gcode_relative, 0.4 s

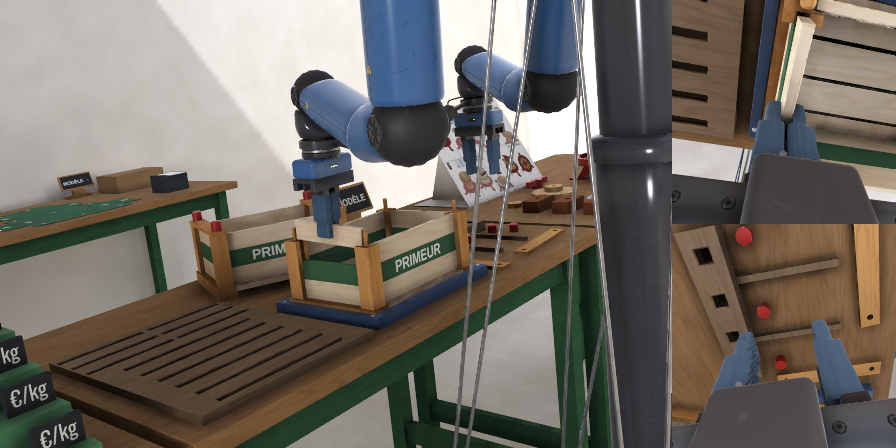R 418 -438 149, 0 0 -100, -100 -2 0, 46. L 389 77 137, 5 0 -100, 2 -100 0, 7. Base. Camera -489 939 383, 69 -70 -19, -72 -68 -13

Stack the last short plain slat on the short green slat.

T2 G91 G1 X2.3 Y-0.1 Z-8.8 A0.0 B2.9 C0.0 S0.0
